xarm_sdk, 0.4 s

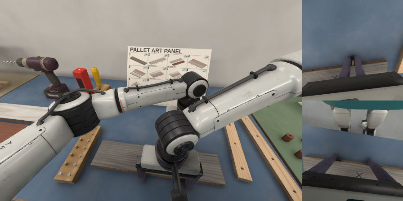R 283 -44 13, 0 0 -100, 13 99 0, 128. L 410 -112 14, -10 2 -99, -13 -99 0, 15. Base. Head 0 40. Camera 155 0 452, 77 0 -64, 0 -100 0
right.set_servo_cartesian([283.1, -44.0, 13.1, -179.8, 0.0, 172.6])
right.set_gripper_position(848)
left.set_servo_cartesian([410.3, -112.2, 13.7, -179.9, 6.1, -7.4])
left.set_gripper_position(101)
base.move(0.0, 0.0, 0.0)
head.move(-0.1, 40.0)

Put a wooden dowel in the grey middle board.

right.set_servo_cartesian([283.2, -44.0, 13.0, -179.9, 0.1, 172.8])
left.set_servo_cartesian([422.8, -112.8, 12.9, -180.1, -0.1, -7.7])
